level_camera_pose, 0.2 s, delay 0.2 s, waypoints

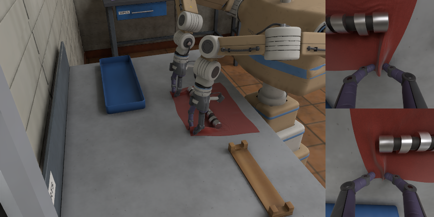R 28 663 1103, -17 99 -4, 23 0 -97, 21, tips 0 -19 146, 0 19 146. L 87 663 843, -16 99 -5, 30 0 -95, 16, tips 0 14 147, 0 -19 147. Base. Camera 679, -2 56 83, 100 4 0
R507666526483599496523500403021t500500500i500500500 L522666461484599495530500405016t500500500i500500500 B500500500

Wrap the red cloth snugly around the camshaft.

R507666525483599496523500403014t500504500i500496500 L521666462484599495530500405006t500494500i500505500
